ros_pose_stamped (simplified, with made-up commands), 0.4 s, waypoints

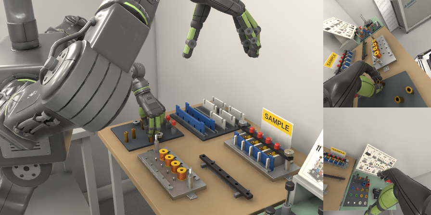R 424 -219 1334, 0 0 -100, 100 0 0, 96, tips 15 -12 123, 21 106 124, 4 106 125, -13 107 122, -28 104 102. L 316 274 896, 0 -1 -100, -51 86 -1, 6, tips 15 -36 124, 24 -57 126, 7 -56 125, -10 -40 62, -21 -39 56. Base. Camera 251 -884 1542, 8 90 -43, 99 -11 -3
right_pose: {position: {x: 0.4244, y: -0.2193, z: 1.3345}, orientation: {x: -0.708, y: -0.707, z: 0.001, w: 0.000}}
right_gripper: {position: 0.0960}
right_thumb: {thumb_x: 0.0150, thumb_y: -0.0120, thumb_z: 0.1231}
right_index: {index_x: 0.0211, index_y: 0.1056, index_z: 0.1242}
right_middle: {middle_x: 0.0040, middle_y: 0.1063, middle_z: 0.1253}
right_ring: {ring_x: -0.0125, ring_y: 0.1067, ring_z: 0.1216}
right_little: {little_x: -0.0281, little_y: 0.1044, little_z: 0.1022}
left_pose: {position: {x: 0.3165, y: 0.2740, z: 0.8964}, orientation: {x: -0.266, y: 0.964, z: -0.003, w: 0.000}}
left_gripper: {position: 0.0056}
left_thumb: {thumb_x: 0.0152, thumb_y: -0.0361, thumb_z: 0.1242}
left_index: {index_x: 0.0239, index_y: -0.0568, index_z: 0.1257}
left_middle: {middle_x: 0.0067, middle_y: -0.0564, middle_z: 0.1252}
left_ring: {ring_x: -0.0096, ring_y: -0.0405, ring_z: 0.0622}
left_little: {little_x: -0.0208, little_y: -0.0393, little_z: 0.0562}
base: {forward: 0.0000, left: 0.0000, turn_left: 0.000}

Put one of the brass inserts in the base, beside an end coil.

right_pose: {position: {x: 0.4244, y: -0.2193, z: 1.3344}, orientation: {x: -0.707, y: -0.707, z: 0.000, w: 0.001}}
right_thumb: {thumb_x: 0.0149, thumb_y: -0.0120, thumb_z: 0.1231}
left_pose: {position: {x: 0.3156, y: 0.2737, z: 0.9083}, orientation: {x: -0.266, y: 0.964, z: -0.003, w: 0.000}}
left_gripper: {position: 0.0000}
left_thumb: {thumb_x: 0.0152, thumb_y: -0.0415, thumb_z: 0.1227}
left_index: {index_x: 0.0235, index_y: -0.0547, index_z: 0.1252}
left_middle: {middle_x: 0.0065, middle_y: -0.0540, middle_z: 0.1240}
left_ring: {ring_x: -0.0096, ring_y: -0.0406, ring_z: 0.0609}
left_little: {little_x: -0.0208, little_y: -0.0403, little_z: 0.0549}
base: {forward: 0.0001, left: 0.0001, turn_left: 0.000}
